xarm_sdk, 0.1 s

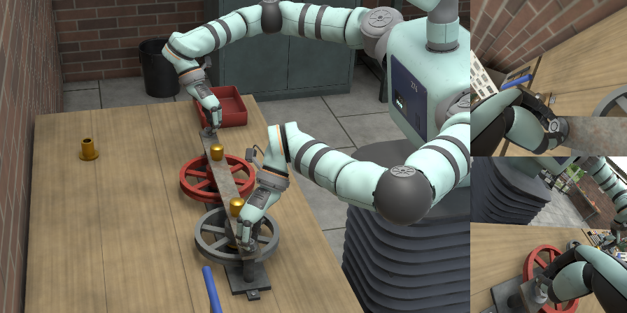R 510 -221 113, 0 0 -100, -44 90 1, 0, tips 22 40 100, 18 48 104, 3 51 106. L 512 224 111, 0 -2 -100, -71 -71 1, 14, tips 13 -26 104, 18 -54 106, 3 -51 105. Base. Camera 760 1247 970, -18 -83 -53, -98 21 0
right.set_servo_cartesian([510.5, -220.7, 112.8, 179.7, -0.1, -153.6])
right.set_gripper_position(0)
right.move_thumb(22.2, 40.5, 99.6)
right.move_index(17.6, 48.2, 104.4)
right.move_middle(3.4, 51.0, 105.6)
left.set_servo_cartesian([511.5, 224.0, 111.1, 179.2, -0.7, -45.1])
left.set_gripper_position(150)
left.move_thumb(13.4, -25.6, 104.1)
left.move_index(17.8, -53.7, 106.0)
left.move_middle(3.3, -51.2, 105.4)
base.move(0.0, 0.0, 0.0)

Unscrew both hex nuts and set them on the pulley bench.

right.set_servo_cartesian([513.8, -221.5, 111.1, 179.6, -0.1, -142.1])
right.set_gripper_position(59)
right.move_thumb(13.2, 30.0, 103.2)
right.move_index(17.9, 47.2, 104.4)
right.move_middle(3.8, 48.7, 104.4)
left.set_servo_cartesian([512.7, 223.0, 112.5, 180.1, -0.1, -33.6])
left.set_gripper_position(0)
left.move_thumb(14.4, -29.6, 103.1)
left.move_index(16.9, -46.8, 104.1)
left.move_middle(3.4, -49.5, 104.8)
